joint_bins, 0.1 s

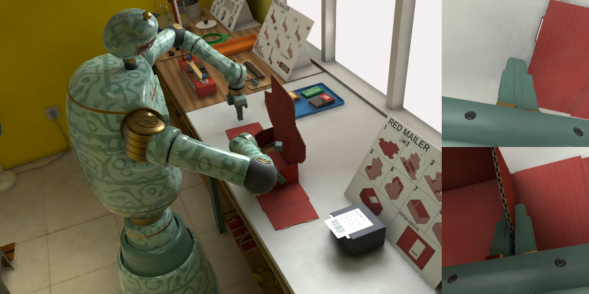R joints 80 34 -108 117 53 -90 126, 476 -120 817, 57 0 -82, 0 -100 0, 2. L joints 95 57 -115 103 101 -77 72, 455 322 816, 0 4 -100, 0 -100 -4, 0. Torso joints 303. Base. Camera 109 -1281 1845, 12 81 -58, 96 -24 -13

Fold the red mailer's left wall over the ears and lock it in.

128 128 128 128 128 128 128 0 126 127 127 127 126 131 128 0 128 128 128 128
